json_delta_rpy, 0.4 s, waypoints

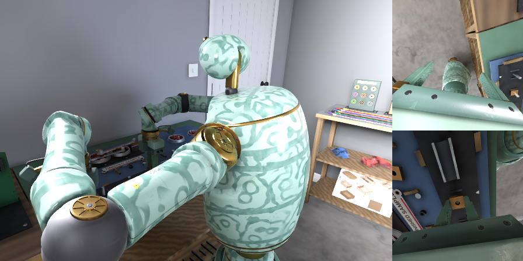R 403 -18 55, 1 1 -100, -91 42 0, 29. L 360 367 124, 0 -1 -100, 58 -82 0, 110. Base. Camera -58 717 508, 33 -88 -33, -93 -36 1

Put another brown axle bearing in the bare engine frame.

{"right": {"position": {"x": -0.4, "y": -0.8, "z": -19.0}, "rotation": {"roll": -0.3, "pitch": 0.3, "yaw": 0.0}, "grip": 0.13}, "left": {"position": {"x": 1.4, "y": 0.0, "z": -0.3}, "rotation": {"roll": 0.0, "pitch": 0.1, "yaw": 0.0}}}
